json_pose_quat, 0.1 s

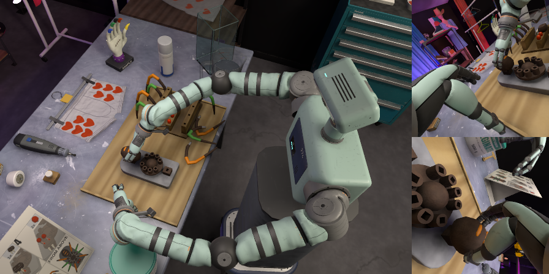R 664 -85 1072, 42 -14 -90, 32 95 0, 56, tips 6 2 104, 19 71 105, 5 70 105. L 635 126 1127, -5 -40 -92, -62 73 -28, 81, tips 13 10 103, 18 -89 104, 3 -90 105. Base. Camera 401 546 2173, -2 -55 -83, -100 -3 5
{"right": {"position": [0.664, -0.085, 1.072], "rotation": [0.226, 0.156, 0.961, -0.036], "gripper": 0.056, "thumb": [0.006, 0.002, 0.104], "index": [0.019, 0.071, 0.105], "middle": [0.005, 0.070, 0.105]}, "left": {"position": [0.635, 0.126, 1.127], "rotation": [0.092, 0.319, -0.926, 0.182], "gripper": 0.081, "thumb": [0.013, 0.010, 0.103], "index": [0.018, -0.089, 0.104], "middle": [0.003, -0.090, 0.105]}, "base": [0.000, 0.000, 0.000]}

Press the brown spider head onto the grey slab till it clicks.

{"right": {"position": [0.649, -0.085, 1.100], "rotation": [0.222, 0.184, 0.957, -0.041], "gripper": 0.066, "thumb": [0.011, -0.001, 0.104], "index": [0.020, 0.077, 0.105], "middle": [0.005, 0.078, 0.105]}, "left": {"position": [0.635, 0.126, 1.126], "rotation": [0.092, 0.319, -0.925, 0.183]}}
